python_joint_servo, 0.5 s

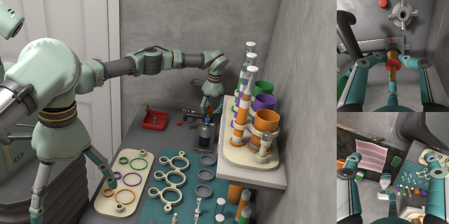R joints 122 38 -78 111 -106 139 119, 361 -162 396, 0 0 -100, 0 100 0, 142, tips 0 -82 147, 71 41 147, -71 41 147. L joints 84 69 -84 39 -125 107 60, 431 711 96, 0 -1 -100, -56 83 0, 27, tips 0 22 146, 18 -11 146, -18 -11 146. Torso joints 407. Base. Camera 669 -506 841, -28 80 -53, 93 37 7
right.servo_j([2.136, 0.660, -1.361, 1.934, -1.849, 2.420, 2.079])
right.gripper.move(0.142)
right.move_thumb(0.000, -0.082, 0.147)
right.move_index(0.071, 0.041, 0.147)
right.move_middle(-0.071, 0.041, 0.147)
left.servo_j([1.461, 1.197, -1.468, 0.679, -2.186, 1.867, 1.049])
left.gripper.move(0.027)
left.move_thumb(0.000, 0.022, 0.146)
left.move_index(0.018, -0.011, 0.146)
left.move_middle(-0.018, -0.011, 0.146)
torso.move(0.407)
base.move(0.000, 0.000, 0.000)

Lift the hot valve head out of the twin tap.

left.servo_j([1.427, 1.197, -1.374, 0.684, -2.266, 1.906, 2.097])
left.gripper.move(0.012)
left.move_thumb(0.000, 0.002, 0.136)
left.move_index(-0.006, 0.005, 0.130)
left.move_middle(0.005, 0.006, 0.131)
